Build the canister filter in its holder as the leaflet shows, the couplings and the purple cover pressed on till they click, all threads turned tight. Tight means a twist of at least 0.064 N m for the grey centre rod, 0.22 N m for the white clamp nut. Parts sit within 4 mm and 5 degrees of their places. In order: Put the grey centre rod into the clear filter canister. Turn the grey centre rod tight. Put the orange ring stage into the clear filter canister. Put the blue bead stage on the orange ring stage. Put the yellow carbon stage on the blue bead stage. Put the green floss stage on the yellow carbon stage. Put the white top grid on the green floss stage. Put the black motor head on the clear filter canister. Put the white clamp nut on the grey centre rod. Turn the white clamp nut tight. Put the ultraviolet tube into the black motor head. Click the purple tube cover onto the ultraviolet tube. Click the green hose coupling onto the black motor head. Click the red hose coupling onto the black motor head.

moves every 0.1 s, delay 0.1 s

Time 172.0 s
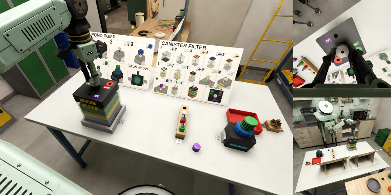C543 R448580358500600500433500575035e424538273 E500544

R500500499500539500500e495515506
R500500499500549500500
R500500500500554500500
R500500500500555500500
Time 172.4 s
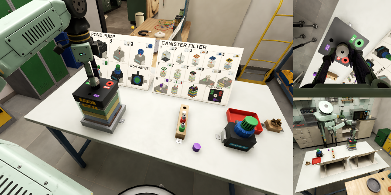C543 R448580358500600500485500599035e422543275 E500544

R500500500500554500500
R500500500500555500500e498507503
R500500500500554500500e500500501
R500500500500554500500
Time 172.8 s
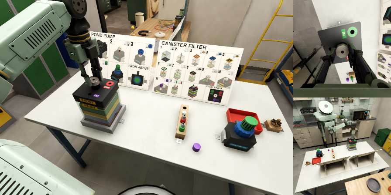C543 R448580358500600500559500581035e421548277 E500544

R500500500500554500500e500499500
R500500500500555500500
R500500500500555500500e500501501
R501500501500555500500e501498499
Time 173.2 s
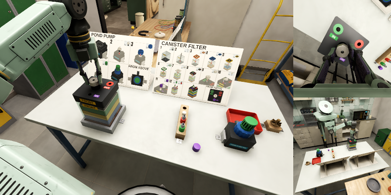C543 R447580358500600500598500518035e420548277 E500544

R501500501500555500500
R501500500500554500500e500499500
R501500500500554500500e501497500
R501500500500554500500
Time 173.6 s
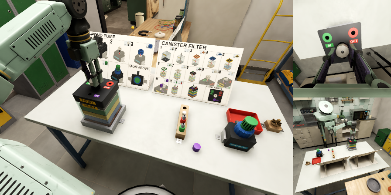C543 R448580359500600500577500436035e421548277 E500544

R501500500500554500500e501498500
R501500500500554500500
R502500500500555500500e500501501
R502500500500555500500e501498500
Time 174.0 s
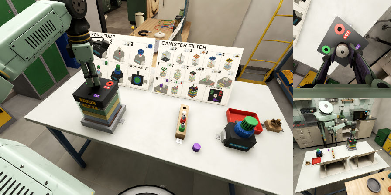C543 R448580359500600500511500401035e421548278 E500544

R502500500500554500500
R502500500500554500500e500499500
R501500500500555500500e500498500
R501500499500554500500
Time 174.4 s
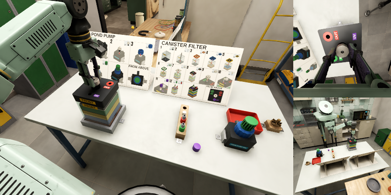C543 R448580359500600500446500416035e421548278 E500544

R501500499500554500500e500499498
R501500499499553500500
R501500499499544500500e500502501
R501500499499534500500
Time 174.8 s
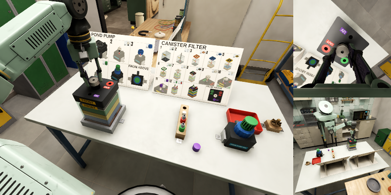C543 R448580359500600500402500481035e421549278 E500544

R501500499500519500500
hold
hold
hold
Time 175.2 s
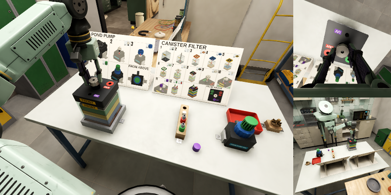C543 R448580359500600500400500498035e420549278 E500544

R501500499500500500511
hold
hold
hold
hold
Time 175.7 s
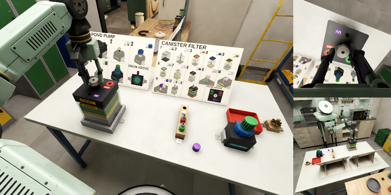C543 R448580358500600500400500499045e420549278 E500544

hold
R500500500499493500500
R500500501500482500500
R500500501500468500500
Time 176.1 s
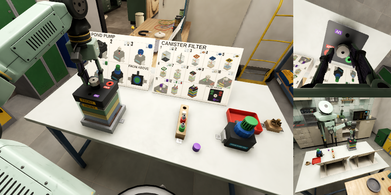C543 R448580358500600500400500492046e421549278 E500544

R499500500500456500500
R499499500500448500500
R500500500500446500500
R500500501500446500500e506482494
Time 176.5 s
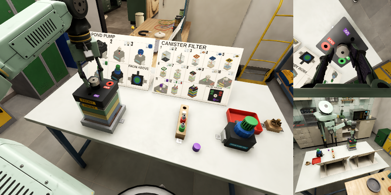C543 R448580359500600500419500442046e421545277 E500544

R500500500500445500500
R500499500501446500500e504488495
R500500500501447500500e500498498
R499500500500447500500e499502500
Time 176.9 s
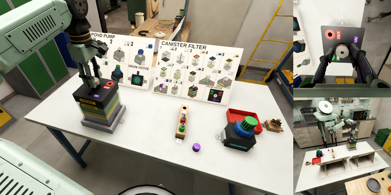C543 R448580359500600500483500402046e424539274 E500544

R499500500500446500500e499503501
R500500500500445500500
R500500500500445500500e499502500
R499500499500445500500
